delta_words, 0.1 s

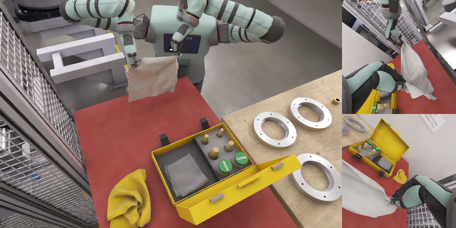R -131 525 625, 0 100 0, 16 0 -99, 0, tips 14 31 105, 18 43 105, 7 42 106. L 41 516 696, 0 100 0, 65 0 76, 0, tips 13 -37 104, 19 -44 105, 4 -38 105. Base. Camera 792, 2 81 59, 100 -3 0

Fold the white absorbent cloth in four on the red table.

R right 2 down 4 away 2 ccw 1t502531485i498482491m497490494 L right 2 down 2 away 3 cw 8t503475486i497518491m500508495
